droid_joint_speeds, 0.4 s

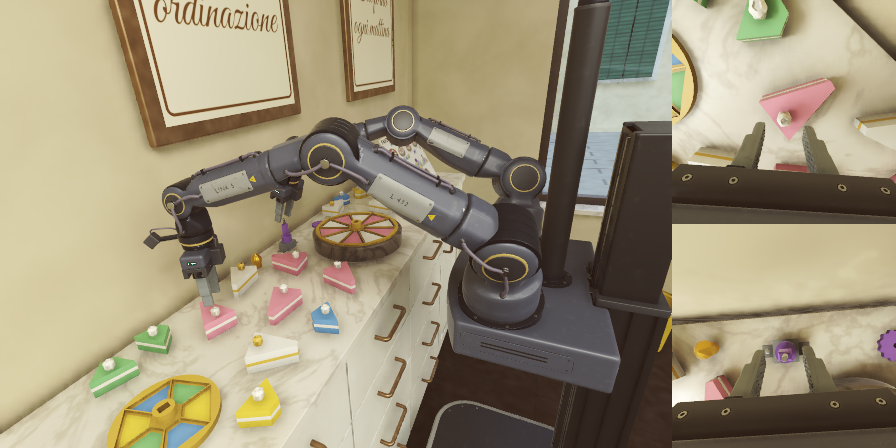R joints -17 68 9 38 -37 64 29, 719 -23 117, 34 0 -94, 0 -100 0, 42. L joints 8 53 -14 47 -9 75 17, 622 385 97, 0 0 -100, 52 -85 0, 42. Torso joints 571. Base. Camera 34 826 516, 46 -80 -38, -88 -47 -8

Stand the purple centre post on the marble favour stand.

[0.08, 0.10, 0.07, 0.09, -0.14, -0.16, 0.09, 0.62, 0.00, 0.00, 0.00, 0.00, 0.00, 0.00, 0.00, 0.62, 0.000, 0.000, 0.000, 0.000]
